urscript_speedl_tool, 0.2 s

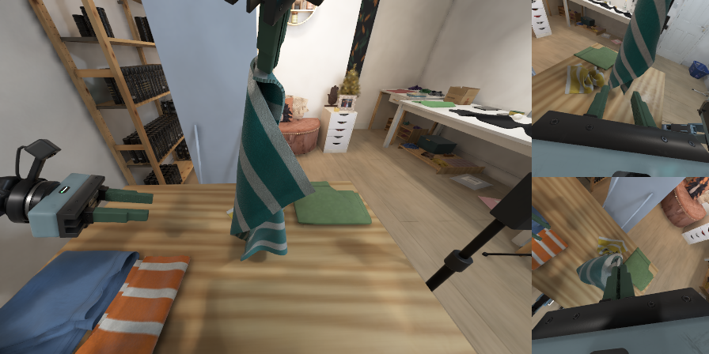R 3 3 274, -13 78 61, 49 -48 72, 2. L -235 239 249, 87 38 30, 34 -3 -94, 40. Base. Head -3 34. Camera 806, 0 57 82, 100 0 0

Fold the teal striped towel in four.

speedl(in_tool([-0.002, 0.000, 0.000, -0.01, -0.01, -0.58]), a=5) # right
rq_move(255) # right
speedl(in_tool([0.020, 0.000, 0.003, -0.08, 0.16, 0.11]), a=5) # left
rq_move(163) # left
set_base([0.000, 0.000, 0.00])
set_head([0.00, 0.00])
